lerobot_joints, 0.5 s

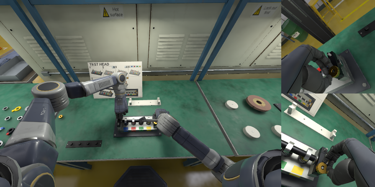R joints 61 27 -104 120 -5 -91 57, 399 -112 123, 1 1 -100, 99 -12 1, 0, tips 6 45 119, 23 59 125, 6 56 123, -10 43 56, -22 42 51. L joints 18 79 -104 56 114 -99 -138, 449 116 119, 0 -1 -100, 100 6 0, 6, tips 9 -38 121, 22 -64 125, 6 -54 121, -10 -43 56, -22 -42 51. Torso joints 652. Base. Camera 114 -9 710, 65 -1 -76, -2 -100 0
{"right_j1.pos": 60.8, "right_j2.pos": 27.1, "right_j3.pos": -104.4, "right_j4.pos": 120.4, "right_j5.pos": -4.8, "right_j6.pos": -90.6, "right_j7.pos": 56.7, "right_grip.pos": 0, "right_thumb_x.pos": 6.4, "right_thumb_y.pos": 44.9, "right_thumb_z.pos": 119.3, "right_index_x.pos": 23.3, "right_index_y.pos": 59.3, "right_index_z.pos": 124.9, "right_middle_x.pos": 6.4, "right_middle_y.pos": 55.9, "right_middle_z.pos": 122.7, "right_ring_x.pos": -10.0, "right_ring_y.pos": 42.8, "right_ring_z.pos": 55.9, "right_little_x.pos": -21.8, "right_little_y.pos": 41.8, "right_little_z.pos": 50.7, "left_j1.pos": 17.5, "left_j2.pos": 78.6, "left_j3.pos": -103.7, "left_j4.pos": 56.4, "left_j5.pos": 113.7, "left_j6.pos": -99.2, "left_j7.pos": -138.0, "left_grip.pos": 7, "left_thumb_x.pos": 9.3, "left_thumb_y.pos": -37.8, "left_thumb_z.pos": 120.8, "left_index_x.pos": 21.8, "left_index_y.pos": -63.9, "left_index_z.pos": 125.2, "left_middle_x.pos": 6.0, "left_middle_y.pos": -54.3, "left_middle_z.pos": 121.4, "left_ring_x.pos": -9.9, "left_ring_y.pos": -43.1, "left_ring_z.pos": 55.8, "left_little_x.pos": -21.8, "left_little_y.pos": -41.9, "left_little_z.pos": 51.1, "t1.pos": 652.1, "forward.pos": 0.0, "left.pos": 0.0, "turn_left.pos": 0.0}

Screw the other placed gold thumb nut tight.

{"right_j1.pos": 58.9, "right_j2.pos": 26.0, "right_j3.pos": -103.7, "right_j4.pos": 119.7, "right_j5.pos": -6.3, "right_j6.pos": -92.5, "right_j7.pos": 57.9, "right_grip.pos": 24, "right_thumb_x.pos": 10.4, "right_thumb_y.pos": 26.6, "right_thumb_z.pos": 122.3, "right_index_x.pos": 23.3, "right_index_y.pos": 70.2, "right_index_z.pos": 124.9, "right_middle_x.pos": 6.6, "right_middle_y.pos": 66.5, "right_middle_z.pos": 122.8, "right_ring_x.pos": -10.0, "right_ring_y.pos": 41.8, "right_ring_z.pos": 57.9, "right_little_x.pos": -21.7, "right_little_y.pos": 40.8, "right_little_z.pos": 52.7, "left_j1.pos": 17.1, "left_j2.pos": 78.9, "left_j3.pos": -104.2, "left_j4.pos": 56.0, "left_j5.pos": 112.8, "left_j6.pos": -100.2, "left_j7.pos": -139.7, "left_grip.pos": 31, "left_thumb_x.pos": 17.4, "left_thumb_y.pos": -23.4, "left_thumb_z.pos": 123.8, "left_index_x.pos": 23.0, "left_index_y.pos": -71.3, "left_index_z.pos": 125.9, "left_middle_x.pos": 5.9, "left_middle_y.pos": -68.4, "left_middle_z.pos": 124.5, "left_ring_x.pos": -9.9, "left_ring_y.pos": -41.1, "left_ring_z.pos": 57.8, "left_little_x.pos": -21.8, "left_little_y.pos": -40.9, "left_little_z.pos": 53.1, "t1.pos": 651.8, "forward.pos": -0.2, "left.pos": 0.4, "turn_left.pos": 0.1}
